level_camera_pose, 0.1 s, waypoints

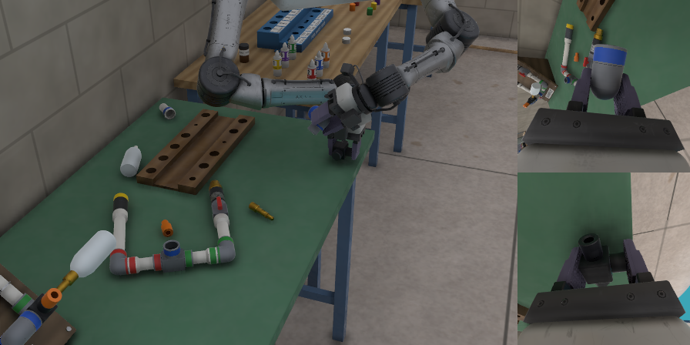R 205 881 1491, 0 100 0, 91 0 -41, 52. L 128 703 1321, -79 59 18, 62 75 23, 34. Base. Camera 1730, -1 53 84, 100 3 0
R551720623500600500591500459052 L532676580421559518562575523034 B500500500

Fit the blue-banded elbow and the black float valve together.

R549713624501600500592499460042 L531679581420558515560577522000
